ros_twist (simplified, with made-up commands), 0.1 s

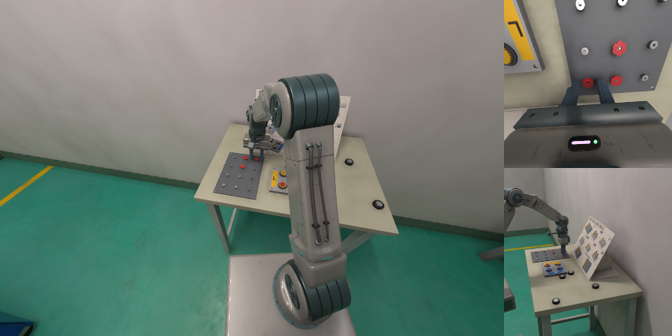R 568 103 27, 0 0 -100, 23 97 0, 34. Base. Camera 2 147 582, 67 -3 -74, -4 -100 0

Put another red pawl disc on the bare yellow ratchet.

twist: {linear: {x: 0.001, y: -0.004, z: -0.001}, angular: {x: -0.05, y: 0.00, z: 0.00}}
gripper: {position: 0.034}
cmd_vel: {linear: {x: 0.000, y: 0.000}, angular: {z: 0.00}}
